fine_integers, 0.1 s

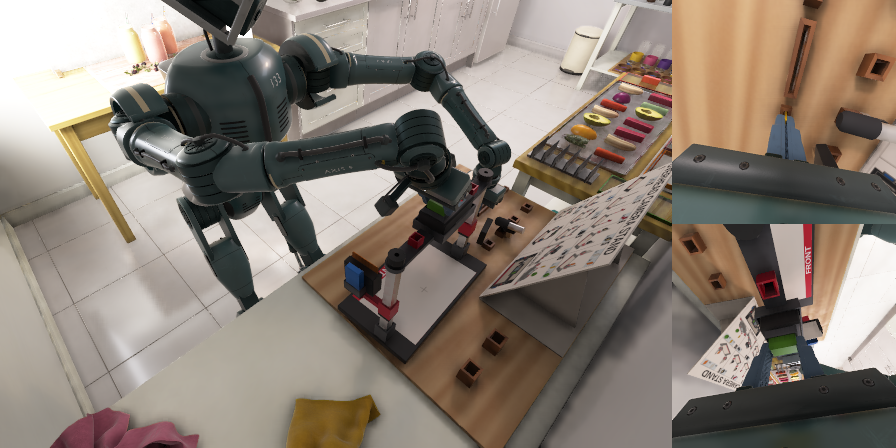R 564 86 1100, -3 51 -86, -100 -8 -2, 34. L 500 431 800, 0 0 -100, 100 -1 0, 1. Base. Camera 803 -380 1544, -52 47 -71, 67 74 0
56426,8641,109993,-19936,18401,5358,3426,49974,43118,80006,22270,22129,-14,89,0,0,0

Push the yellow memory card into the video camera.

56427,8640,109893,-19935,18401,5358,4826,49959,43113,79970,22274,22129,-17,158,1,-3,1
